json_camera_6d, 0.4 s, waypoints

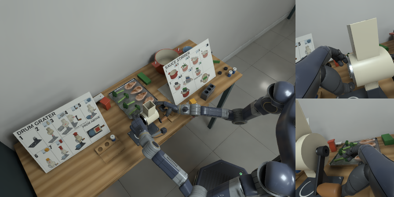R 56 95 1292, -80 57 19, -53 -81 24, 79, tips 15 0 124, 23 94 125, 6 94 125, -10 40 66, -21 39 59. L -39 132 1176, 2 -5 100, 61 79 3, 51, tips 15 -14 125, 24 -80 126, 6 -80 125, -10 -40 66, -22 -39 59. Base. Camera 1173, -1 -59 -81
{"right": {"position": [0.056, 0.095, 1.292], "rotation": [-0.290, -0.090, -0.953, -0.530, -0.814, 0.238], "gripper": 0.079, "thumb": [0.015, 0.000, 0.124], "index": [0.023, 0.094, 0.125], "middle": [0.006, 0.094, 0.125], "ring": [-0.010, 0.040, 0.066], "little": [-0.021, 0.039, 0.059]}, "left": {"position": [-0.039, 0.132, 1.176], "rotation": [0.790, -0.612, -0.045, 0.613, 0.789, 0.031], "gripper": 0.051, "thumb": [0.015, -0.014, 0.125], "index": [0.024, -0.080, 0.126], "middle": [0.006, -0.080, 0.125], "ring": [-0.010, -0.040, 0.066], "little": [-0.022, -0.039, 0.059]}, "base": [0.000, 0.000, 0.000]}

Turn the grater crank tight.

{"right": {"position": [0.085, 0.072, 1.209], "rotation": [-0.305, -0.107, -0.946, -0.533, -0.804, 0.263], "gripper": 0.080, "thumb": [0.015, -0.001, 0.124], "index": [0.023, 0.094, 0.125], "middle": [0.006, 0.094, 0.125], "ring": [-0.010, 0.041, 0.064], "little": [-0.021, 0.039, 0.059]}, "left": {"position": [-0.035, 0.129, 1.179], "rotation": [0.790, -0.611, -0.048, 0.612, 0.790, 0.037], "gripper": 0.051, "thumb": [0.017, -0.014, 0.124], "index": [0.026, -0.080, 0.125], "middle": [0.006, -0.080, 0.125], "ring": [-0.010, -0.040, 0.065], "little": [-0.021, -0.039, 0.060]}, "base": [0.000, 0.000, 0.000]}
